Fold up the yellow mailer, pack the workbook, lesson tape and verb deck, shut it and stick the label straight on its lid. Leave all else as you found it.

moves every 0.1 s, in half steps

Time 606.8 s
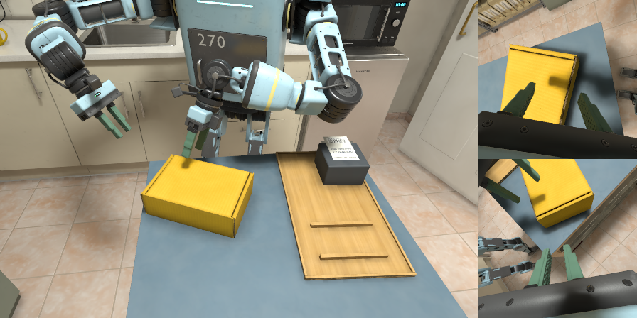C540 R428618412553583483456510411022e364567491 L474626404469591471528537588073e567590418

B485502536
B479503550
L504498504 B475504560
B473504566
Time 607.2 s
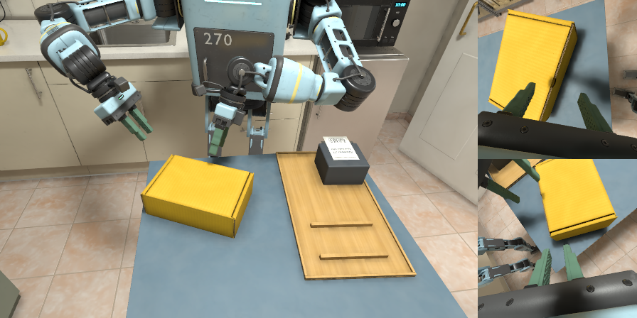C540 R446617411555583491469510406022e372567479 L493626410473591467516537591073e583590436

B473504566
B474503563
B477503555
B483502542
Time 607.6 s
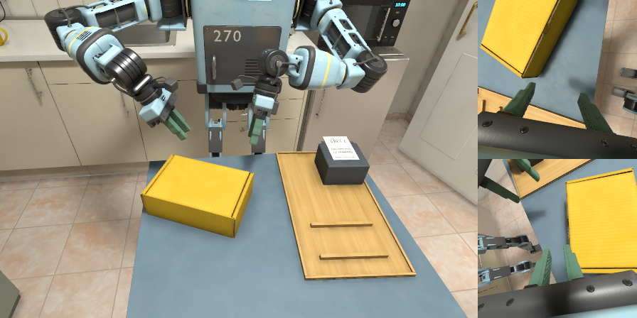C540 R471617414555583501487510401022e385567466 L517626421480591463498538593073e601590464

B490502526
B497501510
hold
hold
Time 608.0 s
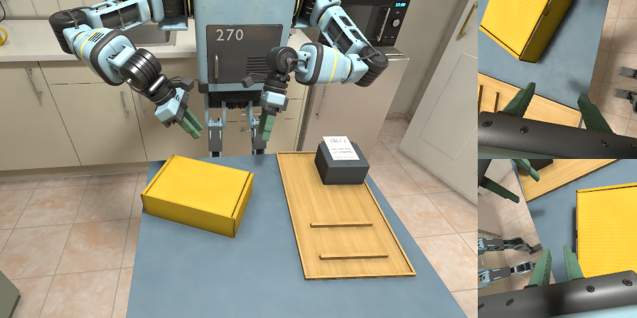C540 R477618415555583504492510401022e389567463 L523626424482591462494538592073e604590471

hold
hold
hold
hold
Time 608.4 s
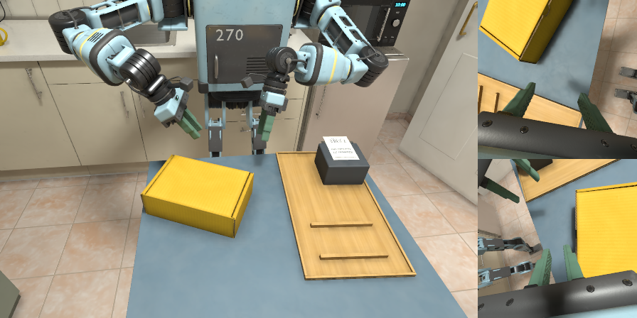C540 R477617415555583504492510401022e389567463 L523626424482591462494538592073e604590471

R496500500500500500497 L502500498502496502493
R478500498500504500500 L518492499509480515500
R454500496500510500495 L536486499518462530485
R422498496500518498500 L546484496523454538500
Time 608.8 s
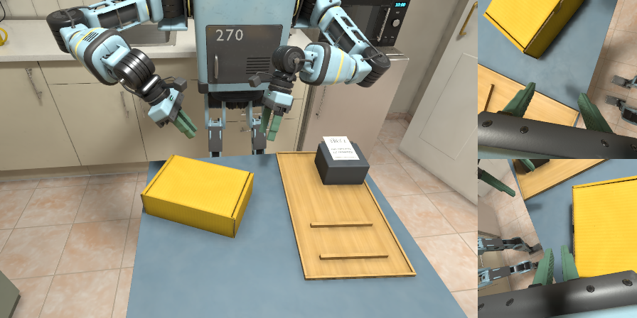C540 R472618414555583502488510401014e385567466 L527625424477591465476529592073e608591474

R396496494500522498495 L545484496523454538477
R384498491498524498500 L543482495523452536500
R382500490500526498500 L543482495523452538484
R382498490500526498500e456482567 L544484498523452538500
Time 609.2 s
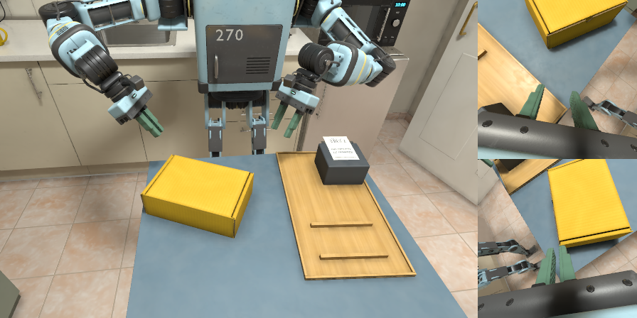C540 R447617413556582491471510405008e373565481 L536620423463588470439501579044e617595483

R388498491500524498492e463480563 L546486500523452538495
R412498493500518500500 L544486502523454538500
R438502495500514500500 L544490506523454536497
R468500497 L542490507523452536500
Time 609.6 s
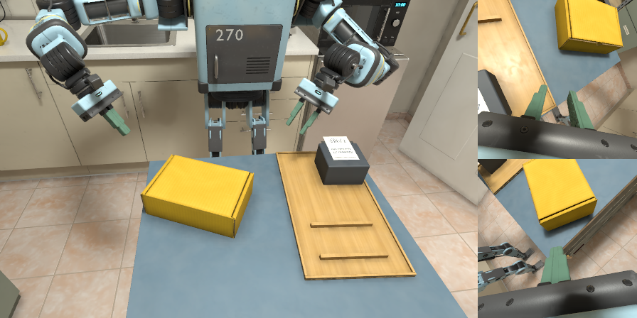C540 R428617412555582483457510410000e368562492 L546617423449581469420469551036e625598493

L543494510523452538500
L543496514521454538500e537504561
L543496516521452538496
L541498517523454538500
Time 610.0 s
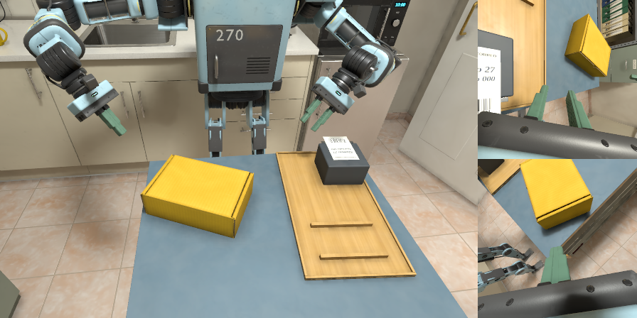C540 R427617412555582483456510411000e367562492 L556616426440570461421440512032e633599506

L543500520523454536500
L544502522523452536500
L544502524523452538500
L544504524521454538500
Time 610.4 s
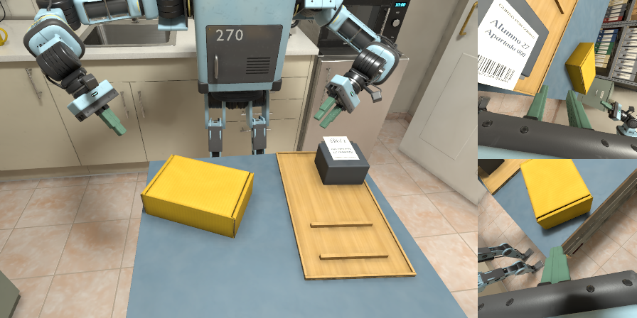C540 R427617412555582483456510411000e367562492 L565616431437561451444421475032e640598522

L544504524521452538500
L544506524523452538500
L544508524523454536500
L540518521521458534500
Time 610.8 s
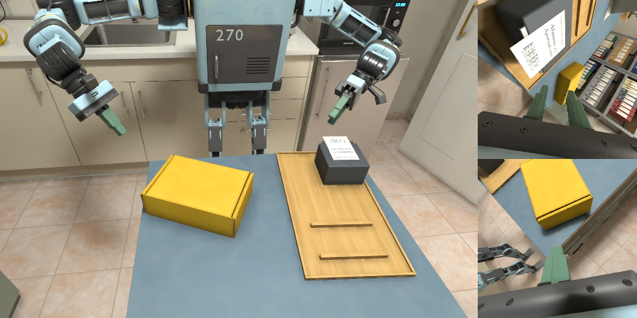C540 R427617412555582483456510411000e367562492 L575617436441553439481418447032e645592537

L535530519518464530500
L521546512511478517500
L510552503503492506500
L502536500
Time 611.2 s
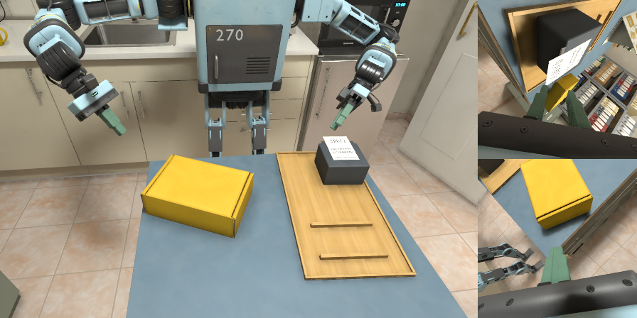C540 R427617412555582483456510411000e367562492 L580626438445550433503421438032e645593544

hold
hold
hold
hold
hold
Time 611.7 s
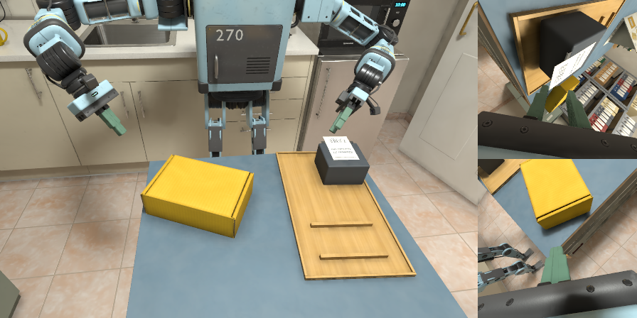C540 R427617412555582483456510411000e367562492 L580628439445550433503421438032e644593544

L504518480
L507532464
L506516470
L503488484500498500484
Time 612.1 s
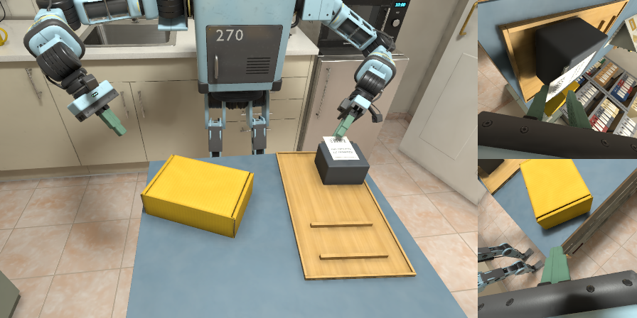C540 R427617412555582483456510411000e367562492 L581631433445550433503422438032e642598541

L500482494
L502488494498500500469
L503496492
L500498494
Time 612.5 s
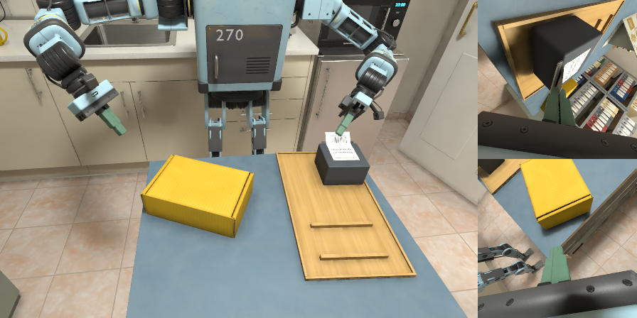C540 R427617412555582483456510411000e367562492 L581629433445550433503421438000e642597540

L500498496500498500500
hold
hold
hold
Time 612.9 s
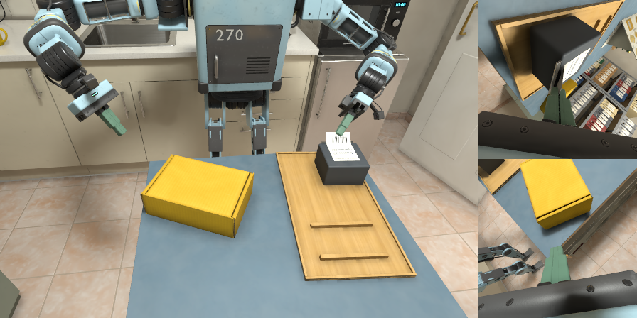C540 R427617412555582483456510411000e367562492 L581629432446550433503421438000e642597540

hold
hold
hold
L500484504
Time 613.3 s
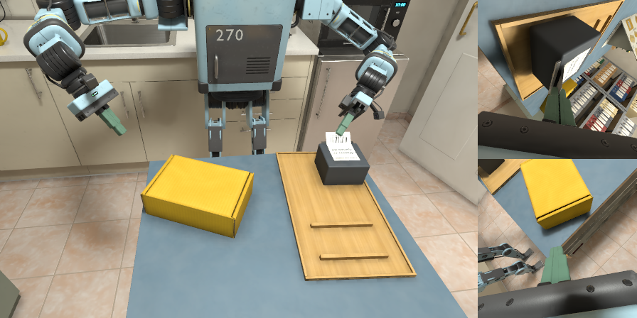C540 R427617412555582483456510411000e367562492 L581628432446550433503421439000e642597540

L500468506
L499448512e518462501
L497432512
L488418501500502500500
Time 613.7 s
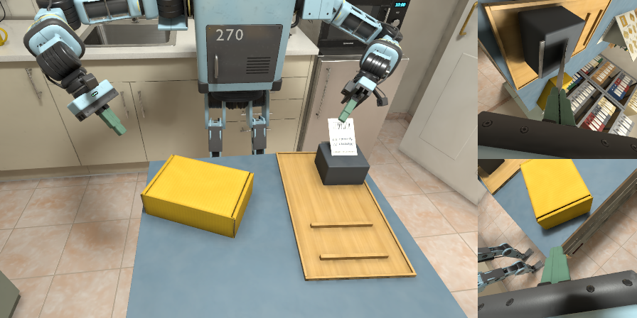C540 R427617412555582483456510411000e367562492 L581615434446550433503421438000e646590541

L473422486500504500500
L449446460500506500500
L423478439500508500500
L408494428500508500500
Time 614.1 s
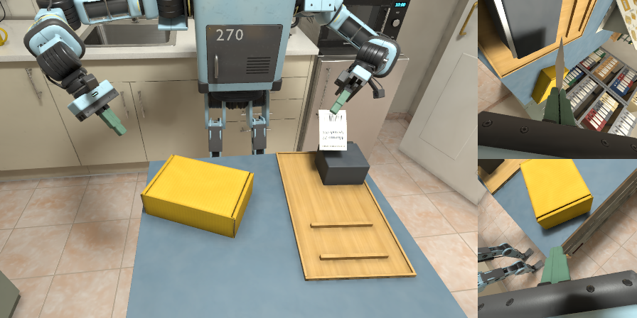C540 R427617412555582483456510411000e367562492 L568606425442550436500421438000e641598526

L404500426500510500500
L402502428500510500500
L399502432500510500500
L399504436500510500500
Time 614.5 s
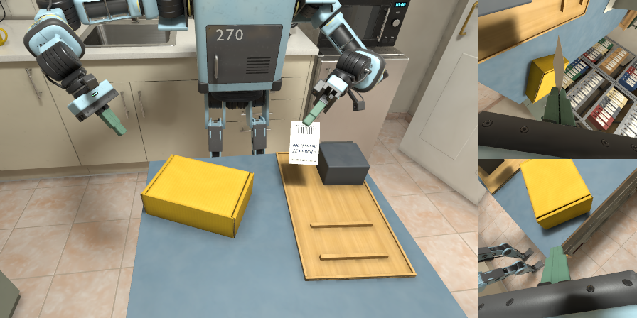C540 R427617412555582483456510411000e367562492 L545606409437551441495422438000e624608502

L397504439498510500500
L396506445498510500500
L392506449500510502500
L389506455500510502500
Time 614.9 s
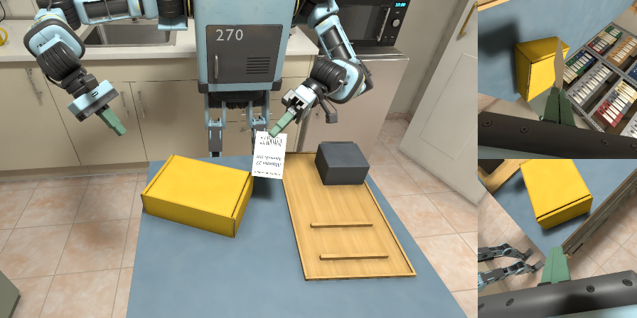C540 R427617412555582483456510411000e367562492 L521607398433550446490421439000e605609485

L385506462500510500500e416488443
L384506468500510500500e416484449
L384508472500510500500e411482457
L382508476500510502500e407480462
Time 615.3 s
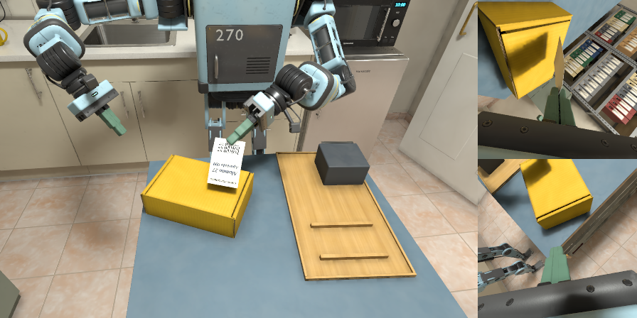C540 R427617412555582483456510411000e367562492 L495608391429551452484421440000e585606474

L384506476500510502500
L407508482500508500500
L437506487500506500500
L470504494
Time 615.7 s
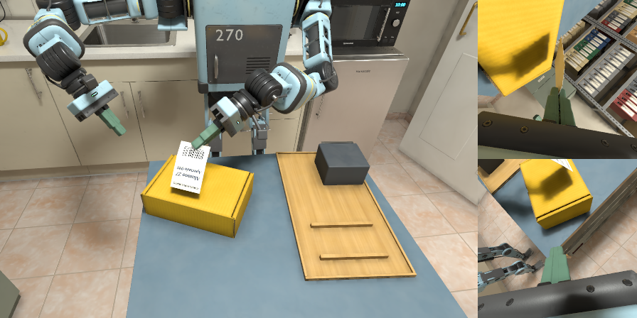C540 R426617412555582483456510411000e367562492 L477609388426551457481422441000e568600469

L492502497
hold
hold
hold
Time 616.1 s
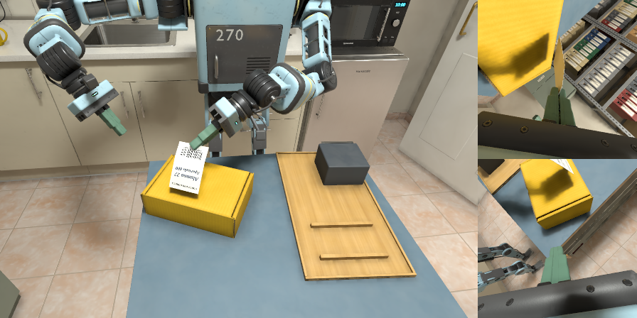C540 R427617412555582483456510411000e367562492 L477609388426551456481421441000e567600468

hold
L502500500
hold
hold
hold
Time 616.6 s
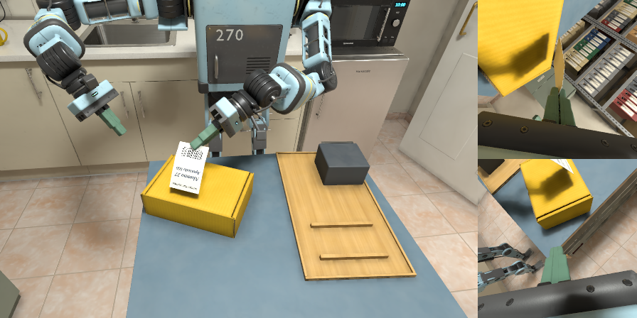C540 R427617412555582483456510411000e367562492 L477609388426551456481421441000e567600469

R515502487502502502500 L498516502
R535504471504504502500 L498532506
R558508449506508504500 L497538508
R576510434508510505500 L501534510
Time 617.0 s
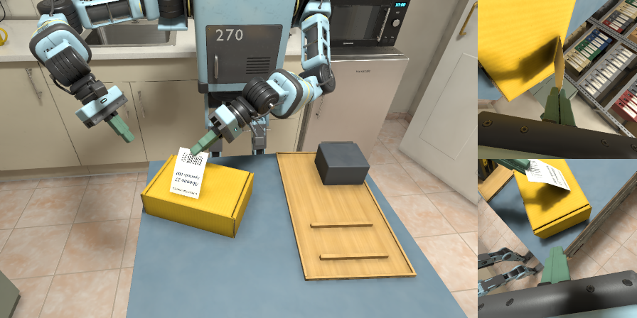C540 R436618403552584483452512413000e372564484 L477615389426551456481421441000e567603470

R584512429509510507500 L503530514
R584512429507512507500e571504412 L507528519
R589512437507510507500 L507526517
R593512445505508508500 L505530516
